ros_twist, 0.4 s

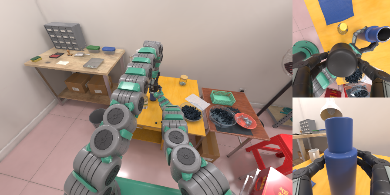R 956 101 174, 87 50 -1, 50 -87 0, 65, tips 0 -42 145, 12 40 146, -12 40 147. L 800 88 329, 0 0 -100, 94 -34 0, 64, tips 0 43 145, 12 -39 146, -12 -38 146. Camera 31 14 942, 70 13 -70, 17 -98 0

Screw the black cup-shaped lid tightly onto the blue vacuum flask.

right_twist: {linear: {x: -0.144, y: -0.055, z: 0.010}, angular: {x: 0.00, y: -0.01, z: 0.00}}
right_gripper: {position: 0.050}
right_thumb: {thumb_x: 0.000, thumb_y: 0.000, thumb_z: 0.000}
right_index: {index_x: 0.000, index_y: 0.000, index_z: 0.000}
right_middle: {middle_x: 0.000, middle_y: 0.000, middle_z: 0.000}
left_twist: {linear: {x: 0.000, y: -0.001, z: 0.000}, angular: {x: 0.00, y: 0.00, z: 0.00}}
left_gripper: {position: 0.049}
left_thumb: {thumb_x: 0.000, thumb_y: 0.000, thumb_z: 0.000}
left_index: {index_x: 0.000, index_y: 0.000, index_z: 0.000}
left_middle: {middle_x: 0.000, middle_y: 0.000, middle_z: 0.000}
